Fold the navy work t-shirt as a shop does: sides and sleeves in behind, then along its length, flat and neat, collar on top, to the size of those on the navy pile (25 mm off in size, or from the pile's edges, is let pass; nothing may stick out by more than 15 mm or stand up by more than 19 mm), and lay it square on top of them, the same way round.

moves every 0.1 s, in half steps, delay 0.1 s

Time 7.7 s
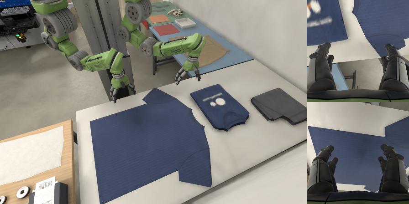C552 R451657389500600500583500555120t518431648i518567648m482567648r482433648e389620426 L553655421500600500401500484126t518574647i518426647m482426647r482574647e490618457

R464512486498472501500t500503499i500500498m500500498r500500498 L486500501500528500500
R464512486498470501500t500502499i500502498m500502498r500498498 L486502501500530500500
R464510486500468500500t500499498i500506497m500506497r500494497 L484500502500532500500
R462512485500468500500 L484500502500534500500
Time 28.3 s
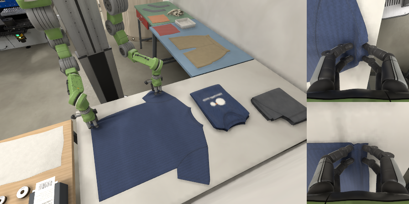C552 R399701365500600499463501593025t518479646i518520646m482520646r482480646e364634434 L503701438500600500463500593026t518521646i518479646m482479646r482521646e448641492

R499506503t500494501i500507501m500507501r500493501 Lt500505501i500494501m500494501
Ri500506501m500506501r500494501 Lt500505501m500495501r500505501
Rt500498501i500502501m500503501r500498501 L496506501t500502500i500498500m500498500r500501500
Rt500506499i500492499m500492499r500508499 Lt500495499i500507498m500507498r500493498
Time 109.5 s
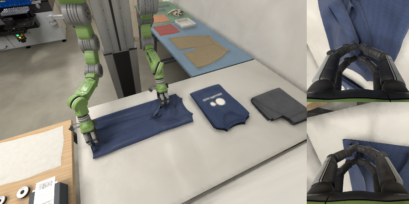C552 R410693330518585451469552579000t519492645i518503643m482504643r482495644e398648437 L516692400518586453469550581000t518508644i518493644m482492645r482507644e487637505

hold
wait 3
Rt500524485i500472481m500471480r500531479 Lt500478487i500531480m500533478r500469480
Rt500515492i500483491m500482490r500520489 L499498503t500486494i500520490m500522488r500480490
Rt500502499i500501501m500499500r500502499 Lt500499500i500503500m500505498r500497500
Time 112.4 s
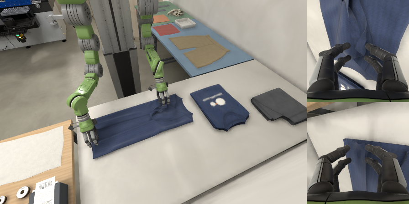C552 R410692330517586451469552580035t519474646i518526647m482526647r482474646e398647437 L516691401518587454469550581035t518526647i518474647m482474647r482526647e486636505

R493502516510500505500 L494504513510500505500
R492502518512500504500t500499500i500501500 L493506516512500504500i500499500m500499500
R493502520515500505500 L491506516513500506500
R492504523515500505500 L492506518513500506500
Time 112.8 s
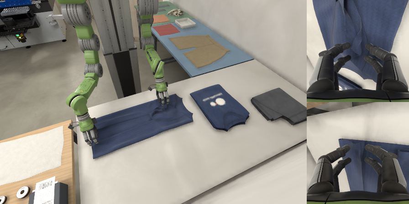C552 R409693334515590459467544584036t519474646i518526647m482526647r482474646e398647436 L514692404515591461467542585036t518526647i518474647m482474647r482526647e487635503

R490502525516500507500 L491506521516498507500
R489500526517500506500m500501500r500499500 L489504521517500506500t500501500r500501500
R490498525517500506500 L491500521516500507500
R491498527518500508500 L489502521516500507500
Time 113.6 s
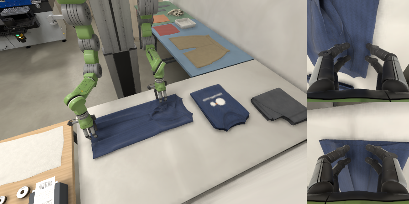C552 R405693344507598480465521591038t519473647i518527647m482527647r482473646e398645433 L510693412507598481464520591037t518527647i518473647m482473647r482527647e488633499

R492492524516500507500 L491496521516500507500
R492492523516500507500r500499500 L491494521513500506500r500501500
R491492521515500505500 L493494520513500506500
R493492520512500504500 L493492516510500505500
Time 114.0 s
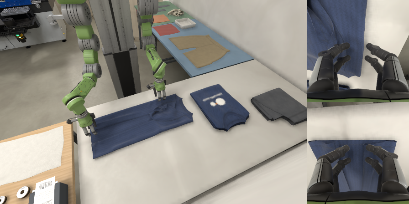C552 R402692350502600493464507593039t519472647i518528647m482528647r482473646e398642430 L508692417502600493464507593039t518527647i518473647m482473647r482527647e489631496

R496492517510500505500 L494494513510500505500
R496494512508500503500 L495496510508500503500
R498494505 L498498507
Re500522489
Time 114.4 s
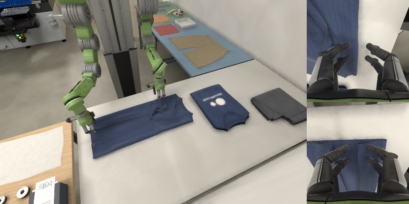C552 R401691353500600500464500593039t519472647i518528647m482528647r482472646e398641429 L507691420500600500463500593039t518527647i518473647m482473647r482528647e489630495

hold
hold
L499496498
L502494493503500501500t500502500i500498500m500498500r500501500
L502492489t500503500i500497500m500497500r500503500
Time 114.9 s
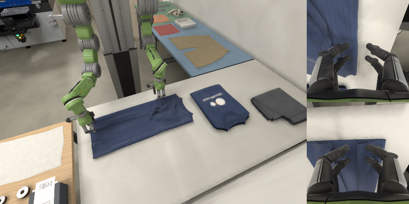C552 R401690353500600500464500593039t519472647i518528647m482528647r482472646e398641429 L507691419499600500463499593039t518528647i518472647m482472647r482528647e489630494

L504490488t500501500i500498500m500498500r500501500
L505490485t500504500i500496500m500495500r500505500
L507490484502500499500t500501500i500498500m500498500r500502500
L508490482503500501500t500506500i500494500m500494500r500507500
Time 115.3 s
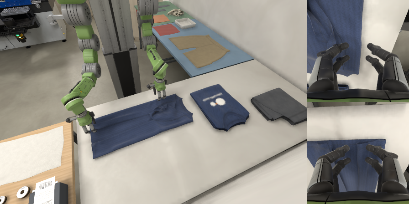C552 R401690353500600500464500593039t519472647i518528647m482528647r482472646e398641429 L508689416499600502463498593046t518531647i518469647m482468647r482531647e490629489

L507492478t500501500i500499500m500499500r500501500
L508494477503500501500t500506500i500494500m500494500r500506500
L508496477t500502500i500498500m500498500r500501500
L510496475t500507500i500493500m500493500r500507500
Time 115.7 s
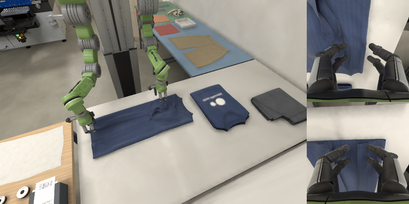C552 R401690353500600500464500593039t519472647i518528647m482528647r482472646e398641429 L510688411498600504463496593055t518536647i518465647m482464647r482536647e492628483

L510500475503500501500t500501500i500498500m500498500r500502500
L509500473t500506500i500493500m500494500r500507500
L509502473t500502499i500498499m500498499r500502499
L510504475500500500500t500507499i500493499m500493499r500507499
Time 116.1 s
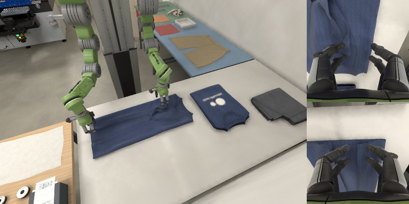C552 R401690353500600500464500593039t519472647i518528647m482528647r482472646e398641429 L511688405498600505463494593064t518540647i518460647m482460647r482540647e493628478

L508504477t500502500i500498500m500498500r500502500
L509504479500500500500t500507500i500493500m500493500r500507500
L507506480500500500500t500502500i500498500m500498500r500502500
L506506483503500501500t500507500i500493500m500493500r500507500
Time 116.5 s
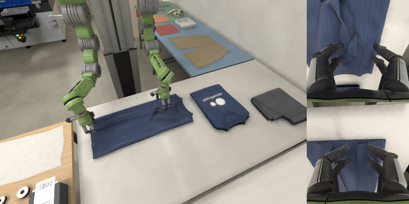C552 R401690353500600500464500593039t519472647i518528647m482528647r482472646e398641429 L513690400497600506464493593076t518546647i518454647m482454647r482546647e495627470

L505506485t500507500i500493500m500493500r500507500
L503508492t500506500i500493500m500493500
L502512499
L501516502
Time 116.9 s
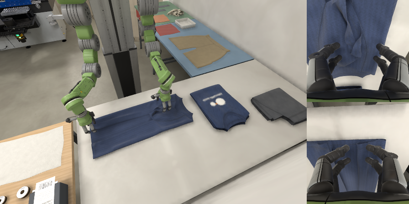C552 R401691353500600500464500593039t519472647i518528647m482528647r482472646e398641429 L514692397497600507464492593089t518553647i518448647m482448647r482552647e496628467

L499518503
L499518503
L500514504
L495508510
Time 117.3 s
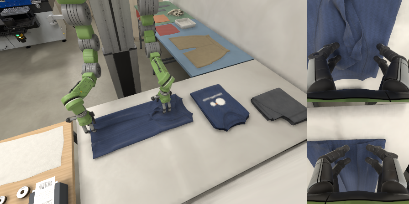C552 R401690353500600500464500593039t519472647i518528647m482528647r482472646e398641429 L514696398497600507464492593089t518553647i518447647m482447647r482552647e496629468

L490502519
L488500524
L488500524
L488500524
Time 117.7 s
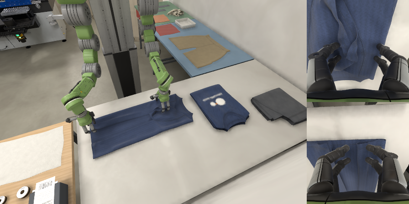C552 R401690353500600500464500593039t519472647i518528647m482528647r482472646e398641429 L512696401497600507464492593090t518553647i518447647m482447647r482552647e495630472

L488500524
L488500524
L489500521
L489500521
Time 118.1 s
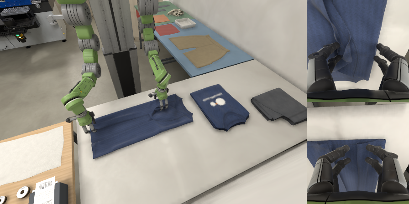C552 R401691353500600500464500593039t519472647i518528647m482528647r482472646e398641429 L509696406497600507464492593090t518553647i518447647m482447647r482552647e493630476

L488502524
L489502526
L488500524
L488500524
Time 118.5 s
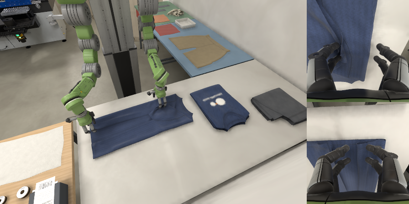C552 R401690353500600500464500593039t519472647i518528647m482528647r482472646e398641429 L507696411497600507464493593090t518553647i518447647m482447646r482552647e492630482

L488500524
L488502524
L487500522
L486500525
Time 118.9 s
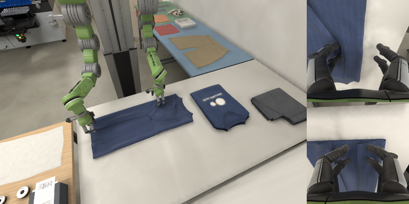C552 R401690353500600500464500593039t519472647i518528647m482528647r482472646e398641429 L504697415497600507464492593090t518553647i518447647m482447647r482552647e491630485

L486500525
L486500525
L488500524
L488500524
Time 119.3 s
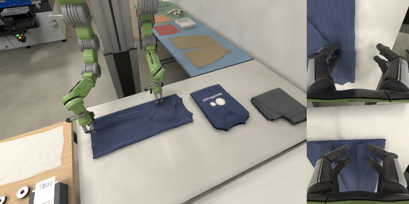C552 R401690353500600500464500593039t519472647i518528647m482528647r482472646e398641429 L501697420497600507464492593090t518553647i518447647m482447647r482552647e490629492

L486500525
L485500523e496504523
L487498522
L492490518
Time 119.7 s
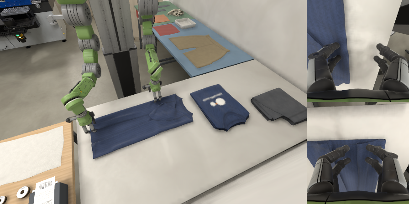C552 R401691353500600500464500593039t519472647i518528647m482528647r482472646e398642429 L498697425497600507464492593090t518553647i518447647m482447647r482552647e489630497

R501498502 L495476510
L498468507
L498464507
L497466508
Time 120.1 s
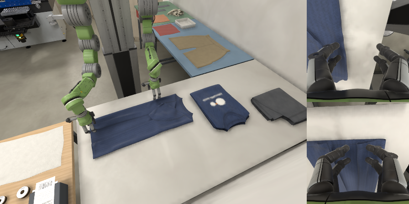C552 R401691353500600500464500593039t519472647i518528647m482528647r482472646e398642429 L498691426497600507464493593090t518553647i518447647m482447647r482552647e489627498

L498472507
L500482504
hold
hold
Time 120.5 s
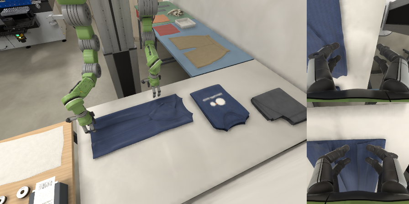C552 R401691353500600500464500593039t519472647i518528647m482528647r482472646e398642429 L497687427497600507464492593090t518553647i518447647m482447647r482552647e489625499

hold
hold
R501498504 B501500498
R504498505500498500500 B502501496
R508500505 B503501494
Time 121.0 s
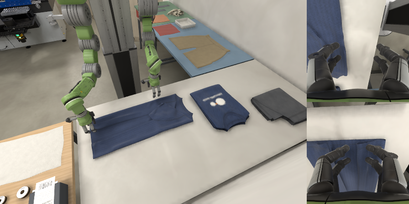C552 R401690353500600500464500593039t519472647i518528647m482528647r482472646e398642429 L497687427497600507464492593090t518553647i518447647m482447647r482552647e489625499

R511500506500496500500 L501500502 B504501492
R514498508500496500500 B506501490
R514498508500496500500 B507502488
R516498507500494500500 B508502487
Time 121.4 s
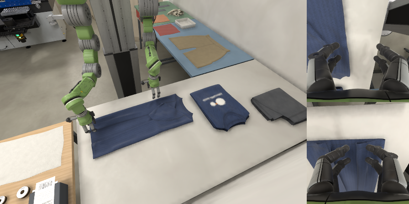C552 R401691353500600500464500593039t519472647i518528647m482528647r482472646e399642429 L497687423497600507467492594090t518553647i518447647m482447647r482552647e490625495

R519498510500494500500 B509502485
R521498511500494500500 B510502483
R524500512500492500500 B510502482
R524500512500492500500 B511502481
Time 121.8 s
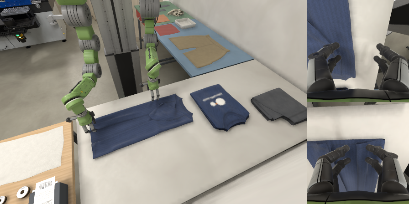C552 R401691353500600500464500593039t519472647i518528647m482528647r482472646e399642429 L496687417498600507471492595090t518553647i518447647m482447647r482552647e493625489

R525498514500492500500 B512503479
R527498513500492500500 B512503478
R529500514502490499500 B513503477
R529498514500490500500 B513503477
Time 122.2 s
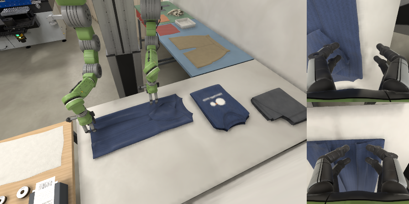C552 R401691354499600501464499593039t519472647i518528647m482528647r482472646e399642429 L494687409498600508477492597090t518553647i518447647m482447647r482552647e495625481

R529498514500490500500 B514503476
R529500514500492500500 B514503475
R530500516499492498500 B514503475
R530500516499490498500 B514503475
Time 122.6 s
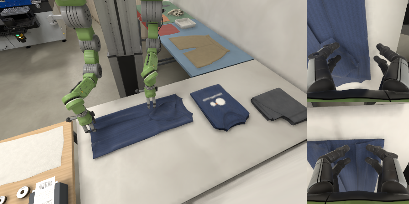C552 R401691354499600500464500593039t519472647i518528647m482528647r482472646e400643429 L491687400499600508484492598090t518553647i518447647m482447647r482552647e497625472

R530498516500490500500 B514503475
R529498514502490499500 B514503475
R529498514500490500500 B514503476
R529500514500490500500 B514503477
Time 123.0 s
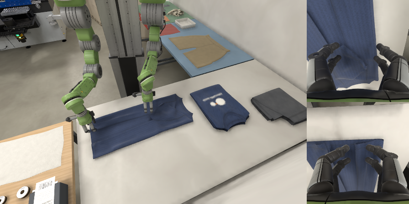C552 R401690354499600500464499593039t519472647i518528647m482528647r482472646e400643429 L487687391499600508492492599090t518553647i518447647m482447647r482552647e499625462

R528500513500492500500 B513503477
R528498511499492498500 B512503478
R525498514499492498500 B511503479
R523498515500492500500 B511503481
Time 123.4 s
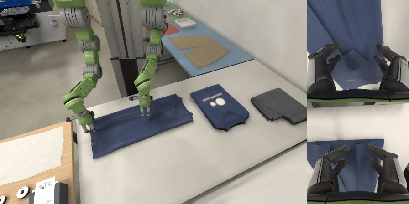C552 R401691354500600500465500593039t519472647i518528647m482528647r482472646e400643430 L483687383500600508498492600090t518553647i518447647m482447647r482552647e500625454

R522498513500492500500 B511502482
R521498509500492500500 B510502483
R518500508502494499500 B508502485
R516500509502496499500 B507502487
